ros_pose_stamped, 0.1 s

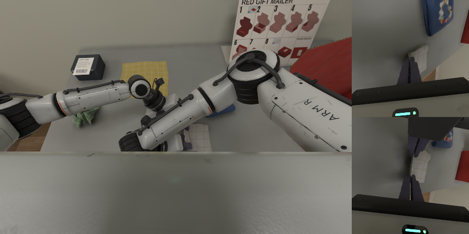R 291 -45 26, 24 -56 -79, 5 -81 59, 4. L 372 -39 26, -17 -58 -79, 5 -81 59, 3. Base. Head 0 62. Camera 134 0 566, 47 0 -88, 0 -100 0
right_pose: {position: {x: 0.2914, y: -0.0449, z: 0.0259}, orientation: {x: 0.944, y: 0.063, z: 0.108, w: 0.306}}
right_gripper: {position: 0.0041}
left_pose: {position: {x: 0.3718, y: -0.0385, z: 0.0260}, orientation: {x: 0.947, y: -0.004, z: -0.090, w: 0.309}}
left_gripper: {position: 0.0030}
base: {forward: 0.0000, left: 0.0000, turn_left: 0.000}
head: {pan: 0.002, tilt: 1.082}

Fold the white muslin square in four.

right_pose: {position: {x: 0.2914, y: -0.0436, z: 0.0275}, orientation: {x: 0.946, y: 0.062, z: 0.109, w: 0.298}}
right_gripper: {position: 0.0091}
left_pose: {position: {x: 0.3728, y: -0.0377, z: 0.0266}, orientation: {x: 0.950, y: -0.003, z: -0.090, w: 0.301}}
left_gripper: {position: 0.0180}
base: {forward: -0.0001, left: 0.0000, turn_left: 0.000}
head: {pan: 0.001, tilt: 1.081}
